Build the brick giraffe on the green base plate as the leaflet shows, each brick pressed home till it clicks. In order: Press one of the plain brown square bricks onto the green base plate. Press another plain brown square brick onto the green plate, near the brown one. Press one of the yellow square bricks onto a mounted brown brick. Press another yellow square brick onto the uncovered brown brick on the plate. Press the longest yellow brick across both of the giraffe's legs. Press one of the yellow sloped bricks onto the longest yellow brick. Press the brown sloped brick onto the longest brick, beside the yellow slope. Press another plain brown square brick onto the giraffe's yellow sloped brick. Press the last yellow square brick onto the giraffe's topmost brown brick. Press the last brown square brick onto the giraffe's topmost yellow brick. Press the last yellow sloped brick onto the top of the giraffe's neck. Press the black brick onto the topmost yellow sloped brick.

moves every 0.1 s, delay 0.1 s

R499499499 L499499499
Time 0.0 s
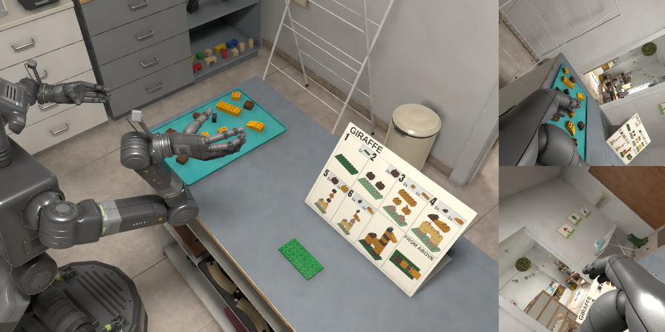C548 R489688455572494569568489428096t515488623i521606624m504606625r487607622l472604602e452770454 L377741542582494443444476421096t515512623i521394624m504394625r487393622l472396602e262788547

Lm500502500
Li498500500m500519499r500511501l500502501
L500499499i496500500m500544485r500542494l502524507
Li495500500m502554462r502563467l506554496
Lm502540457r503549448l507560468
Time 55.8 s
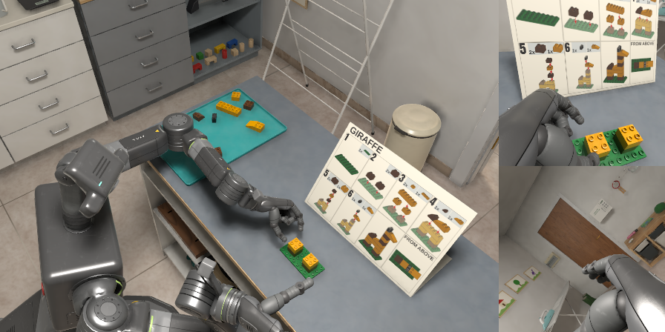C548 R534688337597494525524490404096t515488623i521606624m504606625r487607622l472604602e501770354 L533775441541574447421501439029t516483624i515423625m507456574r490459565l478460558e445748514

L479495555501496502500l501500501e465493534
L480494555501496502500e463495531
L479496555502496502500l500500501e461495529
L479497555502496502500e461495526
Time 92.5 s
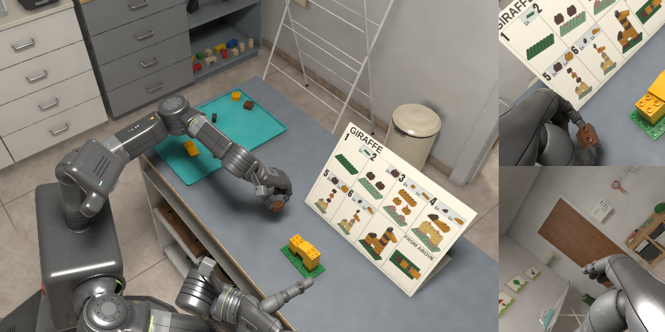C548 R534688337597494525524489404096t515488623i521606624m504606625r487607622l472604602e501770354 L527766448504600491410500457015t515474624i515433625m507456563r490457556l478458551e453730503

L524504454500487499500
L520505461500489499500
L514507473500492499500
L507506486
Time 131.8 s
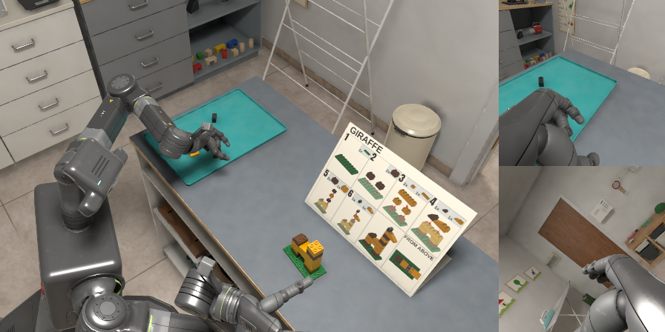C548 R533688337597494525524489404096t515488623i521606624m504606625r487607622l472604602e501770354 L483765509564577503505500400029t515483624i515423626m507456574r490460566l479461559e401735539

L470521541500485501500
L474524536500486501500e471509504
L481525525500489501500e483507501
L489522514501492501500e494506501
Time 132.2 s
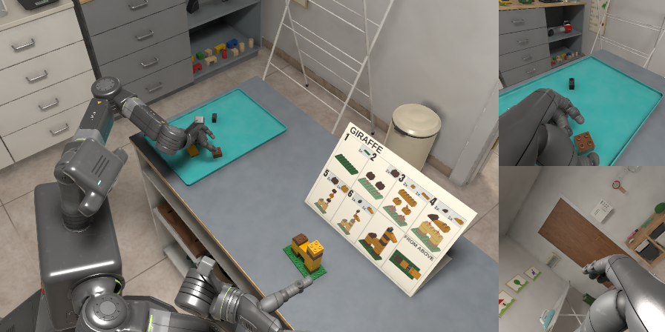C548 R533688337597494525524489404096t515488623i521606624m504606625r487607622l472604602e501770354 L472775524562577515524500403029t515483624i515423626m507456574r490460566l479460559e389739541

L496513505501495500500
L499504500500498500500
hold
hold
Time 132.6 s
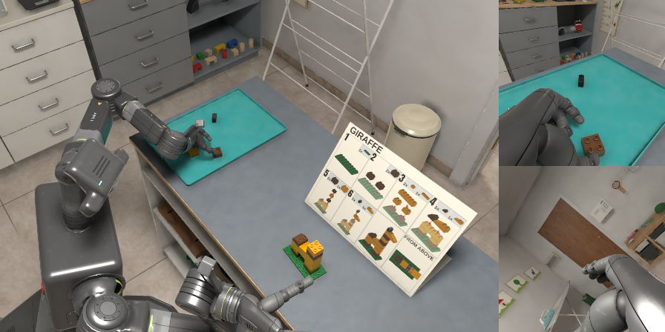C548 R534688337597494525524489404096t515488623i521606624m504606625r487607622l472604602e501770354 L471779526561577518528500404029t515483624i515423626m507456574r490460566l479460559e389740541

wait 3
L500499499
hold
hold
L500500499
L505506500
L509513502
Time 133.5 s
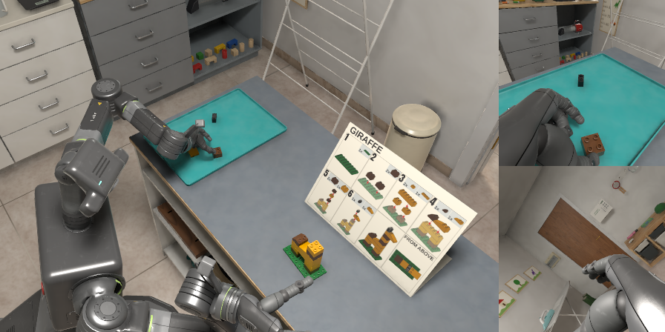C548 R533688337597494525524489404096t515488623i521606624m504606625r487607622l472604602e501770354 L471779525561577518528500404029t515483624i515423626m507456574r490460566l479460559e390741541

L509516502
L506515501
L502512500
L499509499
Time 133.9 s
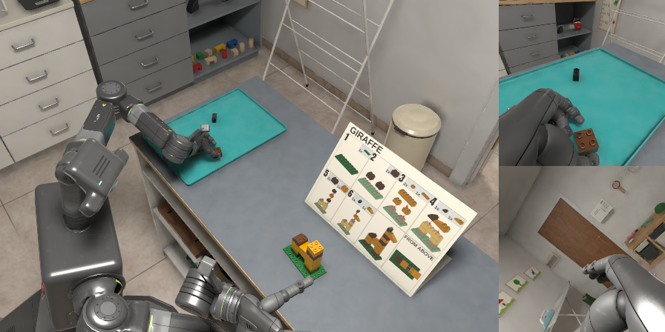C548 R534688337597494525524489404096t515488623i521606624m504606625r487607622l472604602e501770354 L475786526561578518528500404029t515483624i515423626m507456574r490460566l479460559e393743541

L499505499
hold
hold
hold
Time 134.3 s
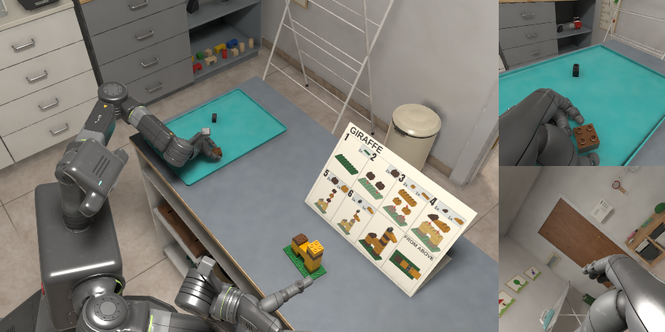C548 R533688337597494525524489404096t515488623i521606624m504606625r487607622l472604602e501770354 L475788526561578518528500404029t515483624i515423626m507456574r490460566l479460559e393744541

Lt500495501i500506500
Lt500489501i500512500
Lt500489500i500511500
Lt500495499i501505499
Lt500491497i501510497m500500497r500500498l500500498
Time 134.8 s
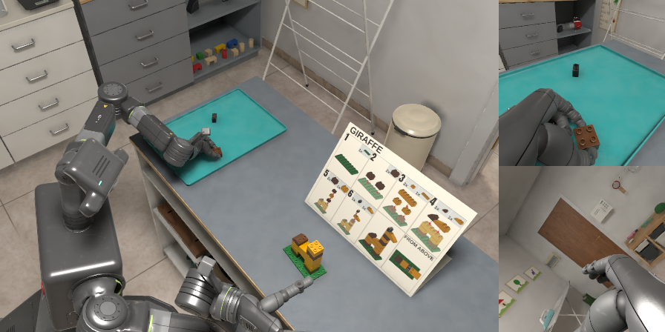C548 R533688337597494525524489404096t515488623i521606624m504606625r487607622l472604602e501770354 L475788526561578518528500404016t515475624i515432625m507456574r490460566l479460559e393744541

Lt501486496i502515496r500500497
L499491499500501500500m500500497l501500497
L500477498500503500500m500500497r500500497
L505465490500507500500m500500497r500500497l501499498
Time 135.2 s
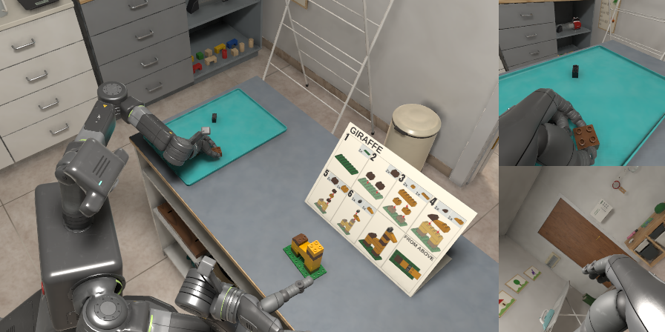C548 R534688337597494525524489404096t515488623i521606624m504606625r487607622l472604602e501770354 L475784526561578517526500404015t515475624i515433625m507456570r490460563l479460556e392743541

L514461478500511500500t501486497m500500497l500500498e510484499
L522463466500514500500m500500497r500500497l500500498e524484496
L527468460501515500500e532484494
L529474456500516500500m500500497r500499497l500499498e535487492
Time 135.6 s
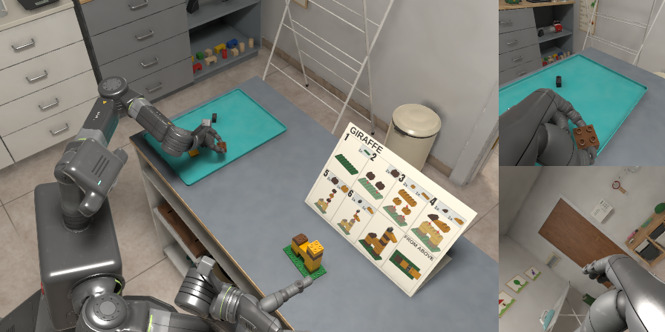C548 R533688337597494525524489404096t515488623i521606624m504606625r487607622l472604602e501770354 L483770514563578506509500400015t515474624i515433625m507456566r490460559l479460554e400736540

L530478455500516500500e536487490
L530481454500516499500m500500497r500499498l500499498e536489488
L529483454500516499500e535491486
L530485453500516500500e535490484
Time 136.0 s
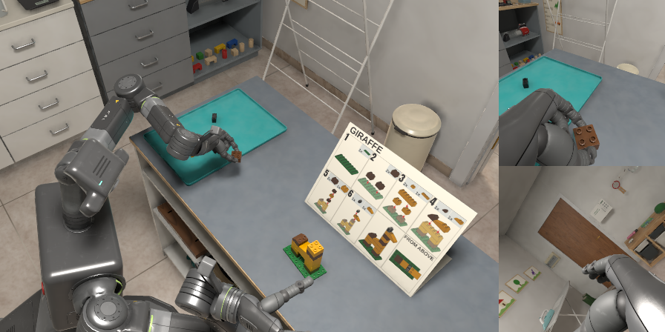C548 R534688337597494525524489404096t515488623i521606624m504606625r487607622l472604602e501770354 L496762494562578491486500401015t515474624i515433625m507456563r490459557l478459551e415731535

L531487453500515500500m500499499r500499499l500499499e535490482
L531488453500515499500e534492480
L531489453500515499500e532494480
L531489453500516500500e531495478
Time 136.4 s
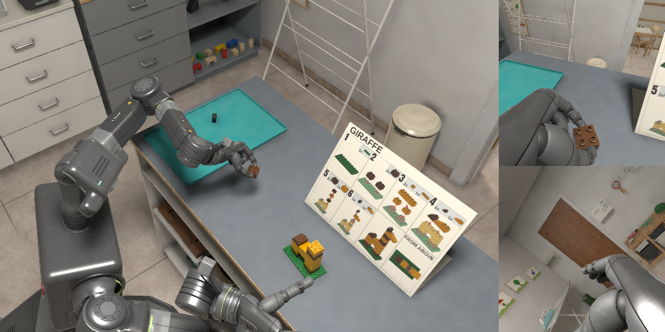C548 R534688337597494525524489404096t515488623i521606624m504606625r487607622l472604602e501770354 L509758474559578478465501406015t515474624i515433625m507455562r490458556l478458551e430728527

L531490453499516500500e530496476
L531491453499516499500e528497475
L531493453500515499500e528498473
L532493453500515499500e527500472
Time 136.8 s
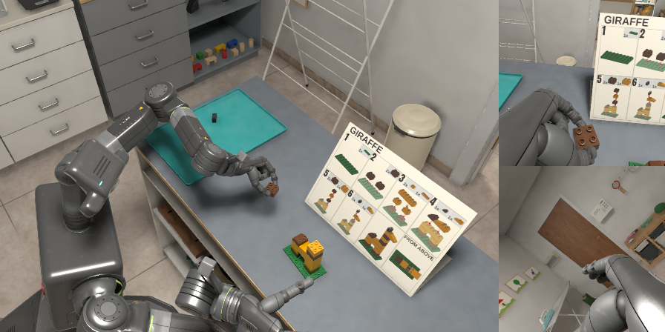C548 R534688337597494525524489404096t515488623i521606624m504606625r487607622l472604602e501770354 L523754454553578465445500417015t515474624i515433625m507455562r490458556l478458551e442726516

L532495453500516500500e526502471
L532496453499516500500e524503470
L532496452499516499500e524503467
L531498454500515499500e522504466
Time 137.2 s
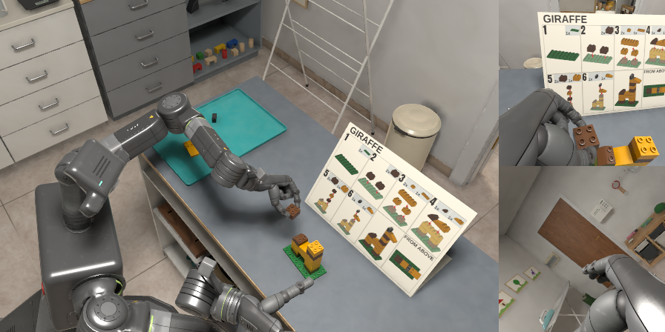C548 R534688337597494525524490404096t515488623i521606624m504606625r487607622l472604602e501770354 L536753434543578454427500431015t515474624i515433625m507455562r490458556l478458551e452726503

L531502455500515499500e521507465
L526503462499512499500
L518507473499509499500
L510506486500506499500
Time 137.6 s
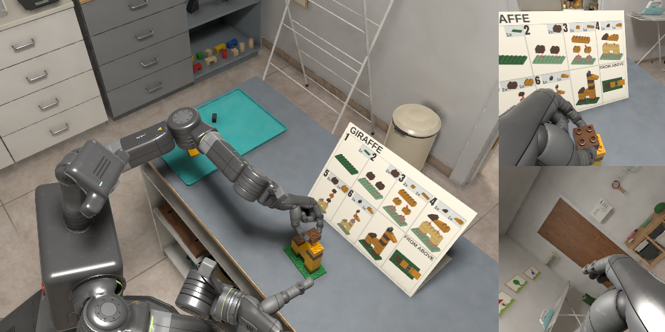C548 R534688337597494525524490404096t515488623i521606624m504606625r487607622l472604602e501770354 L547754417534578447416500445015t515474624i515433625m507455562r490458556l478458551e460729490

L504503496
L500500500
hold
hold
hold
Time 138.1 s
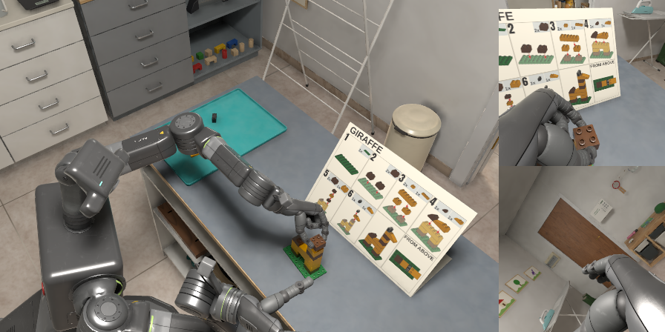C548 R534688337597494525524489404096t515488623i521606624m504606625r487607622l472604602e501769354 L548756415533578446415500448015t515474624i515433625m507455562r490458556l478458551e460730489

hold
L498499502
hold
L498498502
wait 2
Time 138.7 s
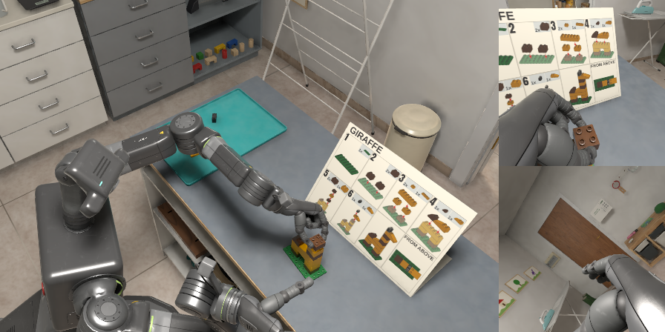C548 R534688337597494525524489404096t515488623i521606624m504606625r487607622l472604602e501770354 L548756416533578446415500447015t515474624i515433625m507455562r490458556l478458551e460730489

hold
L498501500500499500500
L498504500500498500500
L498505500
L498504500
L498503501
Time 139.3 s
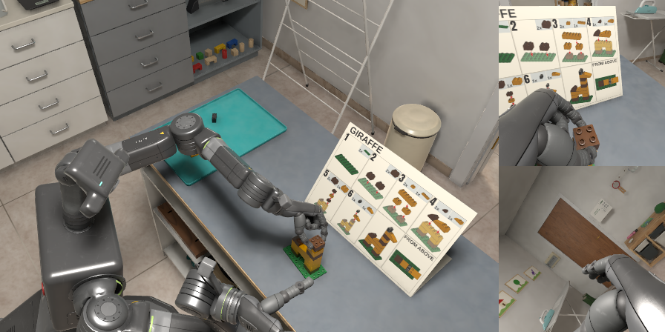C548 R534688337597494525524490404096t515488623i521606624m504606625r487607622l472604602e501770354 L548757416534578447416500446015t515474624i515433625m507455562r490458556l478458551e460731489

L498503501
hold
hold
L499503500t502484496i503517495m500500501r500499500
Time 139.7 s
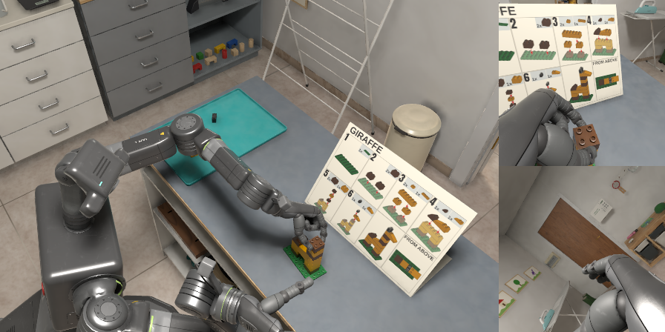C548 R534688337597494525524489404096t515488623i521606624m504606625r487607622l472604602e501770354 L548758416535577447416501446015t516474624i515433625m507455562r490458556l478458551e460731489

L499505500t503475492i504525491l501500501
L499507500t503473491i504526490
L499508500501500501500t502472490i504527489
L499510500
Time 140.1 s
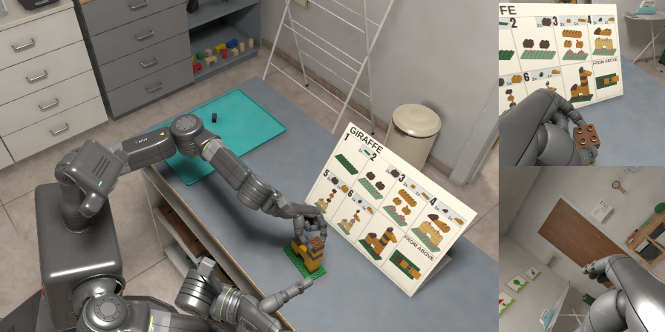C548 R533688337597494525524489404096t515488623i521606624m504606625r487607622l472604602e501770354 L548759416535577447416501446014t518474624i517434625m507455563r490457556l478458551e460732489

L499510500
L499508500500500501500
hold
L499505499
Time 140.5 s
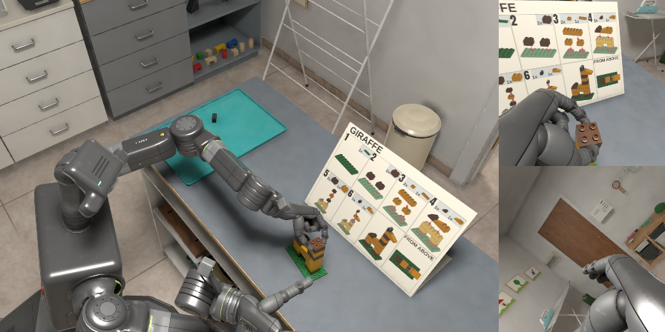C548 R533688337597494525524489404096t515488623i521606624m504606625r487607622l472604602e501770354 L548760416535577447416501446014t519473624i523433625m507455563r490457556l479458551e460733489

L499503499t499473491i497528488m500500499l500500499e500497498
hold
L499503499
hold
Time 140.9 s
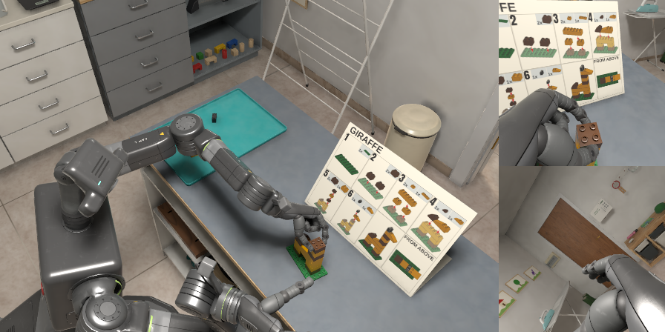C548 R534688337597494525524489404096t515488623i521606624m504606625r487607622l472604602e501770354 L548760416534578447416500445014t519473624i524434625m507455562r490457556l478458551e460732489

Lt501473491i496529488
hold
L498502499t501486497i497516495
L498501500t501500500i502501500
L498500500t501501500i502499500
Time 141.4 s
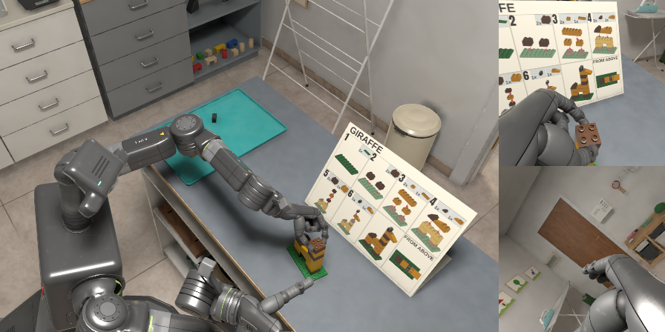C548 R534688337597494525524490404096t515488623i521606624m504606625r487607622l472604602e501770354 L548760416534578447416500446015t518474624i521433626m507455562r490457556l478458550e460731489

Lt501501500i502499500
Lt500501500i502499500
Lt500503500i502498500m500500501
Lt498509500i499491500m500501505r500501502l500502504
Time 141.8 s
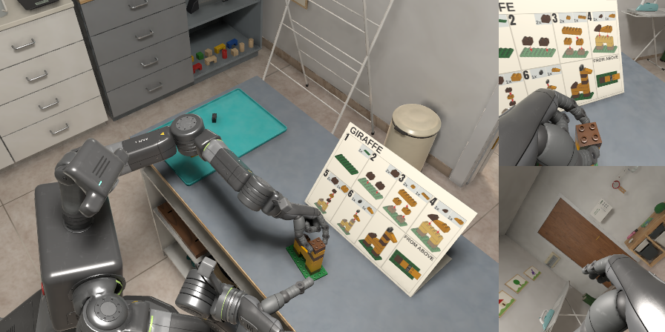C548 R534688337597494525524490404096t515488623i521606624m504606625r487607622l472604602e501770354 L548760416534578448416500446018t519476624i524431626m507455562r490457556l478458550e460731489

Lt497507500i494491500m500502507r500502506l500501503
L499498501i495494500m499502508r500501504l501502505
L499497501t498501500i495500500m499500506l500501502
L499490501i496501500m500499504r500500502l500500502
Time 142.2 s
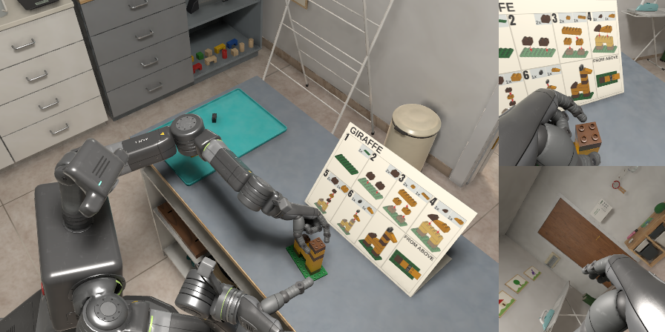C548 R534688337597494525524489404096t515488623i521606624m504606625r487607622l472604602e501770354 L548760416534578448416500446029t516483624i519422626m506457571r490459561l479460555e460731489

L498482501t499500500l500500502
L498480501m500500502
L498485501r500500502l500500502
L499492501
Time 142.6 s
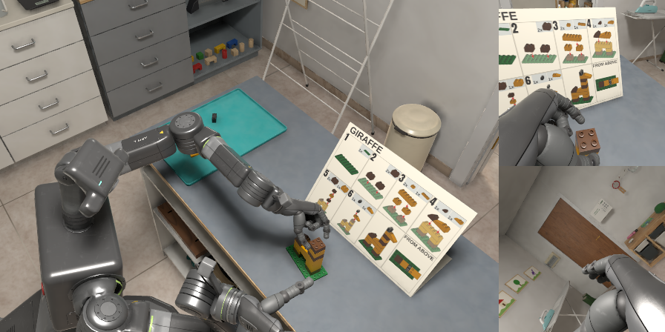C548 R534688337597494525524489404096t515488623i521606624m504606625r487607622l472604602e501770354 L548754416534578448416500446029t515484624i515423626m506457574r490459563l478460557e460728489

Lr500500502l500500502
hold
L498499500r500501501
Lr500501501l501501501
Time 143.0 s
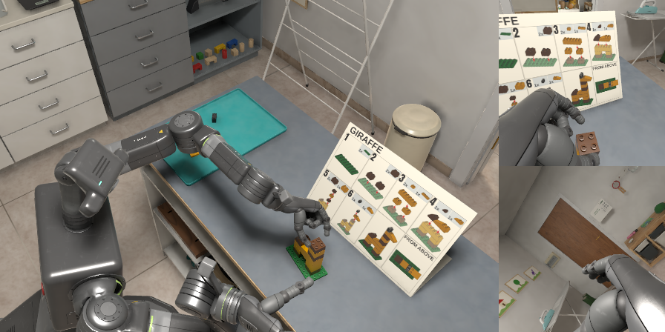C548 R534688337597494525524489404096t515488623i521606624m504606625r487607622l472604602e501770354 L548753416534578448416500446029t515484624i515423626m506457574r490459565l478460559e460728488

Lt500495500i500506500
hold
L499499502t500495500i500507500
Lt500496500i500507500
